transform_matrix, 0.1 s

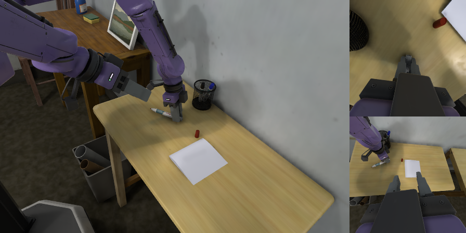R 449 163 273, 64 42 -65, 72 -63 30, 46. L 535 389 15, 19 -7 -98, -29 -96 1, 14. Camera 585 -304 618, -7 75 -66, 99 15 7
right matrix: 0.282 0.718 0.636 0.449 0.654 -0.629 0.420 0.163 0.702 0.297 -0.647 0.273; gripper: 0.046
left matrix: 0.937 -0.290 0.194 0.535 -0.281 -0.957 -0.074 0.389 0.208 0.015 -0.978 0.015; gripper: 0.014

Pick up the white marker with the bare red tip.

right matrix: 0.206 0.740 0.640 0.451 0.665 -0.586 0.463 0.168 0.718 0.330 -0.613 0.266
left matrix: 0.940 -0.290 0.178 0.536 -0.280 -0.957 -0.077 0.385 0.193 0.023 -0.981 0.037; gripper: 0.000
